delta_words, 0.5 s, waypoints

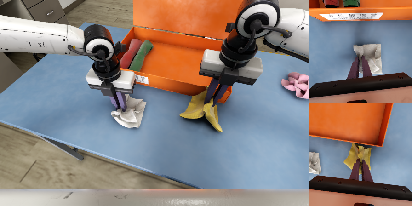R 181 378 274, 0 100 0, 96 0 -29, 9. L -123 445 294, 0 100 1, 99 0 -17, 12. Base. Head 0 55. Camera 461, 0 82 57, 100 0 0

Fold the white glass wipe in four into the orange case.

R right 1 up 57 away 4 tipaway 1 ccw 5 tipright 1 close 1 L down 4 near 1 tipaway 0 close 6 B500500500
